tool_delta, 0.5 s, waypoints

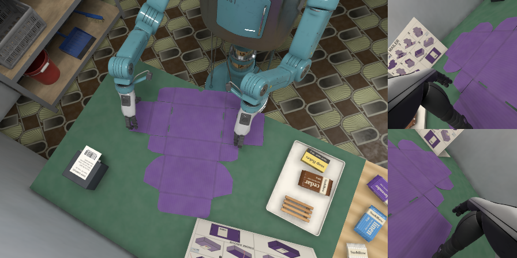R -306 910 369, -3 99 12, -13 12 -98, 96, tips 15 -12 123, 21 106 124, 4 106 125. L 105 911 287, 8 99 11, 26 -12 96, 96, tips 15 12 123, 21 -106 124, 4 -106 125. Base. Camera 1847, -8 95 31, 100 8 0

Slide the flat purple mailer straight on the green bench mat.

R519518530500500495500 L483500534500500495500 B500500500
